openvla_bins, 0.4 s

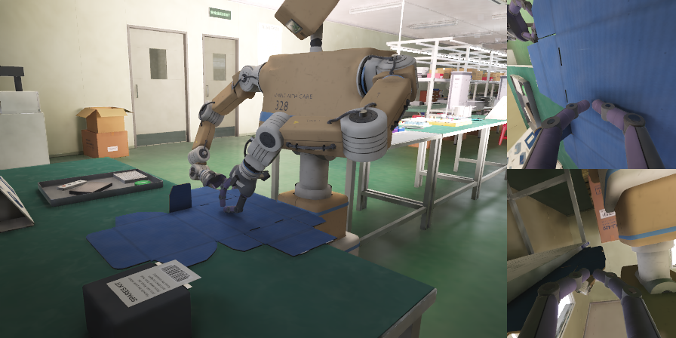R -83 78 1281, 58 27 -77, 80 -38 47, 4, tips 0 -11 146, 0 10 146. L -80 106 1029, -46 66 60, 50 75 -44, 3, tips 0 9 145, 0 -10 147. Base. Camera 1159, 1 -97 -23

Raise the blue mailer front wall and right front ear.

167 149 88 102 126 126 8 128 128 128 128 128 128 128 128 128 128 128 128 43 128 128 128 128 128 128 128 128 128
